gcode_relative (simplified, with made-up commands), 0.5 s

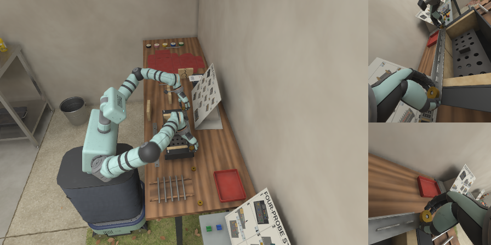R 576 -109 993, 0 0 -100, 66 -75 0, 25, tips 11 20 104, 20 58 105, 5 57 105. L 574 230 993, 0 0 -100, -66 75 0, 25, tips 14 -21 104, 20 -58 105, 5 -59 105. Base. Camera 432 -904 2026, 9 69 -72, 99 -13 0

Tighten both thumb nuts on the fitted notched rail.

T1 G91 G1 X-0.2 Y-0.4 Z-0.3 A0.2 B0.0 C59.3 S28.1
T1 M100 (index) 0.5 -1.2 -0.1
T1 M100 (middle) 0.0 1.2 0.1
T2 G91 G1 X0.1 Y-0.3 Z-0.1 A0.3 B0.3 C59.2 S29.5
T2 M100 (thumb) -0.8 2.2 0.1
T2 M100 (index) 0.0 -1.0 0.0
